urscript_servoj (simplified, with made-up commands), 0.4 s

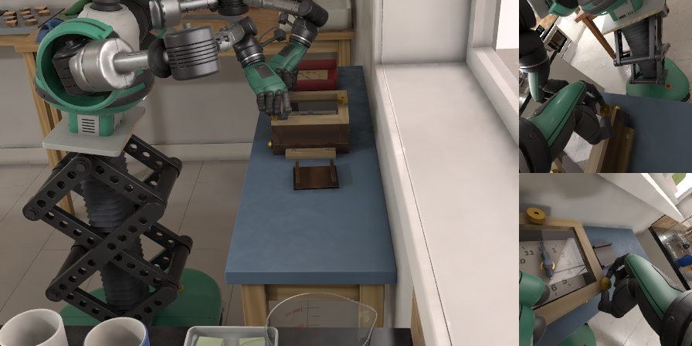R joints 113 27 -102 115 74 -107 136, 451 -81 943, 0 0 -100, 62 -78 0, 13, tips 13 28 107, 17 66 109, 7 45 63, -10 42 56, -22 41 51. L joints 100 36 -90 85 128 -89 -89, 457 76 942, 0 0 -100, 75 67 0, 12, tips 16 -28 106, 17 -66 109, 6 -45 63, -10 -42 56, -22 -42 51. Torso joints 216. Base. Camera 570 -1500 1552, -10 88 -47, 99 8 -7
right: servoj([1.9674, 0.4790, -1.7754, 2.0115, 1.2846, -1.8735, 2.3649])
right: rq_move(221)
right: set_thumb([0.013, 0.028, 0.107])
right: set_index([0.017, 0.066, 0.109])
right: set_middle([0.007, 0.045, 0.063])
right: set_ring([-0.010, 0.042, 0.056])
right: set_little([-0.022, 0.041, 0.051])
left: servoj([1.7407, 0.6197, -1.5716, 1.4888, 2.2266, -1.5573, -1.5474])
left: rq_move(223)
left: set_thumb([0.016, -0.028, 0.106])
left: set_index([0.017, -0.066, 0.109])
left: set_middle([0.006, -0.045, 0.063])
left: set_ring([-0.010, -0.042, 0.056])
left: set_little([-0.022, -0.042, 0.051])
set_torso([0.216])
set_base([0.000, 0.000, 0.0000])

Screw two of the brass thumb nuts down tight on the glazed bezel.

right: servoj([2.0105, 0.7907, -1.8226, 2.2547, 1.0417, -1.3927, 1.6043])
right: rq_move(210)
right: set_thumb([0.016, 0.024, 0.107])
right: set_index([0.017, 0.070, 0.108])
right: set_middle([0.006, 0.043, 0.071])
right: set_ring([-0.010, 0.041, 0.062])
right: set_little([-0.021, 0.039, 0.056])
left: servoj([1.7859, 0.9072, -1.6222, 1.8614, 2.0076, -1.0432, -0.7272])
left: rq_move(208)
left: set_thumb([0.016, -0.024, 0.106])
left: set_index([0.017, -0.071, 0.108])
left: set_middle([0.006, -0.043, 0.071])
left: set_ring([-0.010, -0.041, 0.062])
left: set_little([-0.022, -0.040, 0.056])
set_base([0.000, 0.000, -0.0003])
